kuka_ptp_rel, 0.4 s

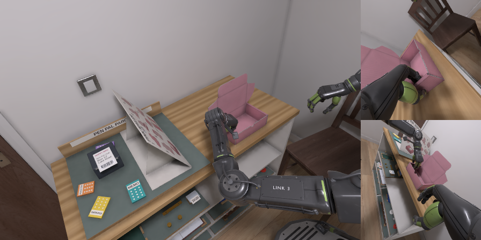R joints 42 70 -37 138 72 -59 16, 383 -172 129, 14 13 -98, 69 69 19, 40, tips 15 19 124, 24 74 125, 7 74 126, -10 40 66, -22 39 60. L joints 62 38 -56 76 91 -66 -64, 586 172 38, 26 0 -97, -10 99 -3, 4, tips 15 -37 124, 23 -56 125, 5 -57 125, -10 -43 56, -22 -42 51. Torso joints 384. Base. Camera 29 669 785, 68 -32 -66, -51 -85 -12

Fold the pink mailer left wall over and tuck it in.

R: GRIP(40.1)
L: GRIP(11.6)
L: SET_thumb({thumb_x -3.0, thumb_y 25.9, thumb_z 7.5})
L: SET_index({index_x 1.7, index_y -14.6, index_z 3.5})
L: SET_middle({middle_x 2.0, middle_y -16.1, middle_z 5.5})
